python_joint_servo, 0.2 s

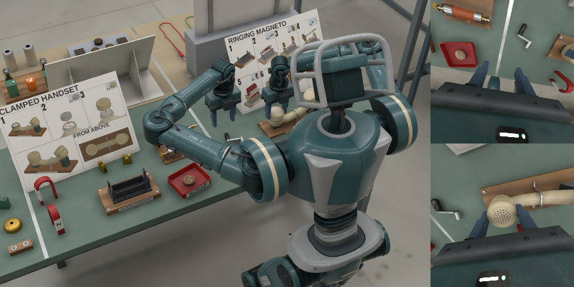R joints 98 26 -109 91 -83 74 -118, 483 -101 78, 0 0 -100, 2 -100 0, 58. L joints 97 39 -89 106 -83 94 -113, 433 140 179, -1 0 -100, -1 -100 0, 56. Torso joints 410. Base. Camera -847 760 1459, 65 -30 -70, -43 -90 -1
right.servo_j([1.703, 0.460, -1.907, 1.594, -1.449, 1.294, -2.068])
right.gripper.move(0.058)
left.servo_j([1.688, 0.680, -1.550, 1.855, -1.449, 1.640, -1.971])
left.gripper.move(0.056)
torso.move(0.410)
base.move(0.000, 0.000, 0.000)

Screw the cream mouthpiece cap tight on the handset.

right.servo_j([1.708, 0.458, -1.913, 1.597, -1.453, 1.295, -1.937])
right.gripper.move(0.048)
